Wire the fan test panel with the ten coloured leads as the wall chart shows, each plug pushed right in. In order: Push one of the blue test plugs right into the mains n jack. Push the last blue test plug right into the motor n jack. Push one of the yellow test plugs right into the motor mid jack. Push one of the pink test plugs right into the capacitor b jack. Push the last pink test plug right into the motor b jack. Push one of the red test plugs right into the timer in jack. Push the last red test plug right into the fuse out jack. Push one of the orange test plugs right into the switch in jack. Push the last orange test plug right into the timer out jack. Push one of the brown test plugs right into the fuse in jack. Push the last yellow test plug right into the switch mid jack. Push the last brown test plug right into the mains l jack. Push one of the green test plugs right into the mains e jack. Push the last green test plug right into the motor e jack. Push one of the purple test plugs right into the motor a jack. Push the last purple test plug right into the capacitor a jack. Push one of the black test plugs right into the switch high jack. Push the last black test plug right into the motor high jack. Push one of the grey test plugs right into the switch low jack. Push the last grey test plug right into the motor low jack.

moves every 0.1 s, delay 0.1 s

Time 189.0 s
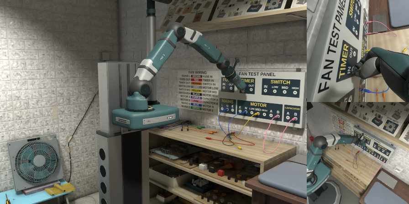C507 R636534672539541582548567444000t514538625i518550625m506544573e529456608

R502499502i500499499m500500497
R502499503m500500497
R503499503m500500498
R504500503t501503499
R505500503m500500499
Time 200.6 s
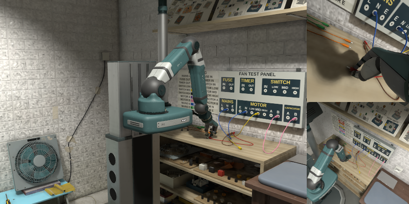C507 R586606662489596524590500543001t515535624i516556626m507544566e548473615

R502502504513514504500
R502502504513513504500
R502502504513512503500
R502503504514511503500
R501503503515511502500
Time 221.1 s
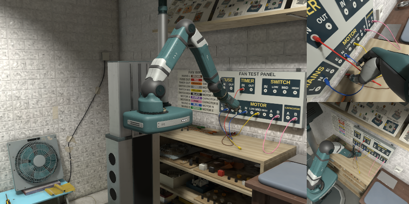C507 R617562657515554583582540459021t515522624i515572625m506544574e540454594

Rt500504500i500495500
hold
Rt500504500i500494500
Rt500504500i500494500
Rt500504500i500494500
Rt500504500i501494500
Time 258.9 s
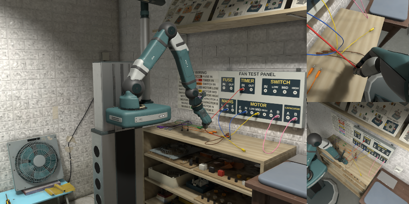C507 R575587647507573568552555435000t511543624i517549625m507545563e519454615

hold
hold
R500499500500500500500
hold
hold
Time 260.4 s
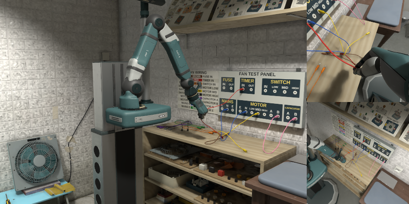C507 R569571644508572569555554436000t511543624i517550625m507545563e502444608

hold
hold
hold
hold
hold
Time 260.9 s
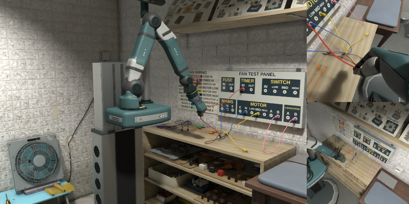C507 R568568644508572569554554436000t511543624i517550625m507545563e499443606

R495497513501496499500
R489493526501492497500
R486491535502490496500
R486491539503489496500
R489492543503489496500
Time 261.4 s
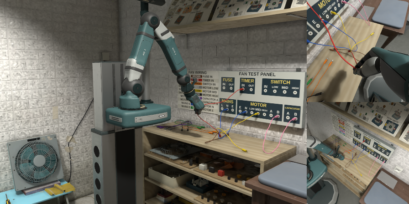C507 R564566653504571570562553443000t511543624i517550625m507545563e497443608

R492493545504490495500
R496495546504491495500
R500497545505491494500
R502498541505492494500
R501498535504494496500
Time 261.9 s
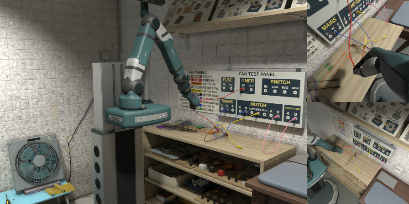C507 R561563677497566575576550459000t511543624i517550625m507545563e498444615

R500499521503497498500
hold
R499499501
hold
hold
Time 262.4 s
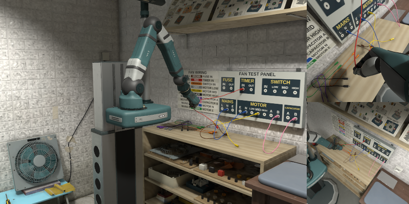C507 R562562686495563577581548465000t511543624i517550625m507545563e500446619

hold
hold
hold
hold
hold
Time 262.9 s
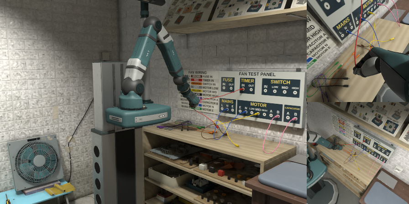C507 R562562686495563577581548465000t511543624i517550625m507545563e500446619

R504510495499501500500
R508520490499503501500
R512525487499504501500
R513524485499505501500
R515521482499505502500
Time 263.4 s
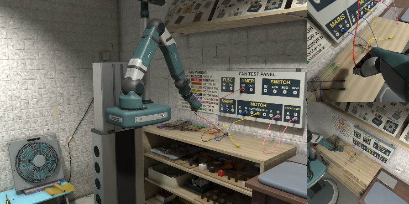C507 R565569683497564577579549462000t511543624i517550625m507545563e505449622

R518517479498506502500
R520512478499507502500
R521507477499507501500
R519504479499506501500
R516503483499505501500
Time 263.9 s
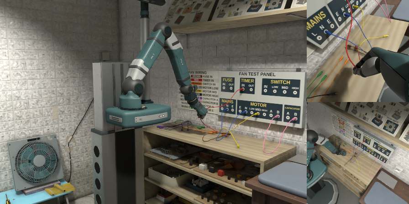C507 R574577673504566575572550452000t511543624i517550625m507545563e514453622

R510502489
hold
hold
hold
hold
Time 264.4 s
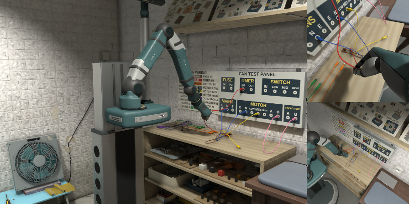C507 R579578668507567574570550449000t511543624i517550625m507545563e516454621

hold
hold
hold
hold
hold
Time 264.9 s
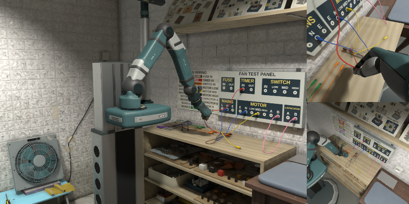C507 R579578668507567574570550449000t511543624i517550625m507545563e516454621

R497493498
R485459490
R472421481500501500500
R465406477
R474435484
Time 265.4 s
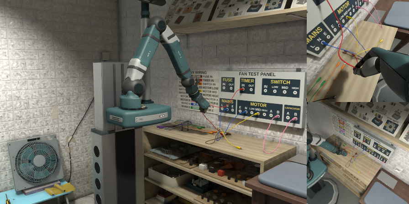C507 R573561664507567574569550448000t511543624i517550625m507545563e500444611

R490475496
hold
R500500502
hold
R499499500
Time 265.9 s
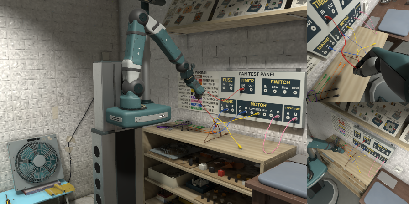C507 R567545660507567574569550448000t511543624i517550625m507545563e482439601

hold
hold
hold
hold
hold
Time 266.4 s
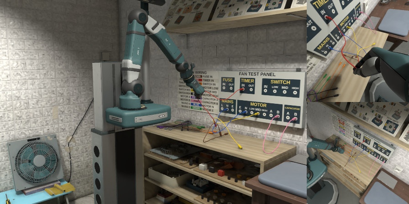C507 R566545660507567574569550448000t511543624i517550625m507545563e482439601

hold
R500498514501497498500
R500497530503494496500
R501497542504492495500
R501496549504490494500
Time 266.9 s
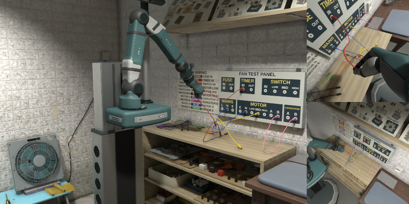C507 R567544666506565576573549452000t511543624i517550625m507545563e484440602

R501495553505490494500
R503495554506491494500
R508497553506493494500
R515499551506494494500
R524501547506496494500
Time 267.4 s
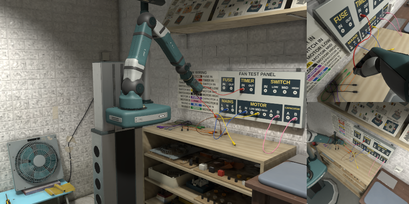C507 R569542694500558581584544469000t511543624i517549625m507545563e494443613

R530503544506498495500
R534503541506499495500
R535503539506500495500
R532503534505500495500
R527503528504500496500
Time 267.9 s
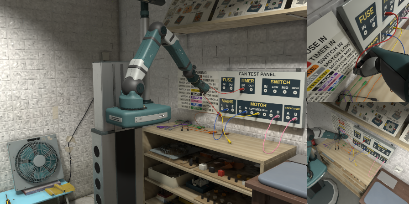C507 R585543718502550586589538476000t511543624i517549625m507545563e508453629

R516501516503500497500
R506500504
hold
hold
hold
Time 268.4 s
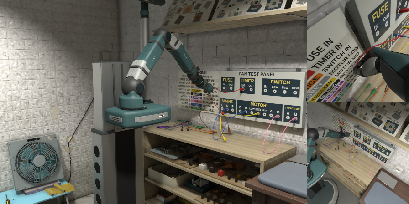C507 R592543725503547588591535478000t511543624i517549625m507545563e513458634

hold
R500500500
hold
hold
hold
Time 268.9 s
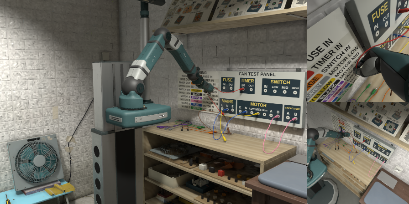C507 R592544725503547588591535478000t511543624i517549625m507545563e513458634

hold
hold
R491505494499500501500
R482511487498499502500
R476514483497499503500
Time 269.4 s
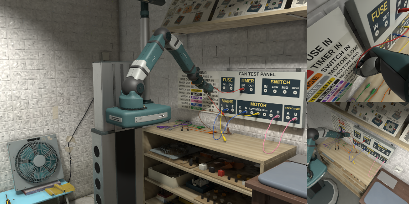C507 R591545724503547588591536478000t511543624i517549625m507545563e513458634

R475515481497499503500
R476515479497500503500
R477514477496500504500
R479513474496500504500
R481512472496501503500
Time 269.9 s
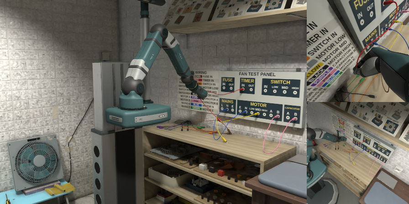C507 R578552713500552585589539476000t511543624i517549625m507545563e508453630

R483511471497502503500
R485510471497502504500
R486509474497502503500
R489507478497501502500
R494504487498501502500
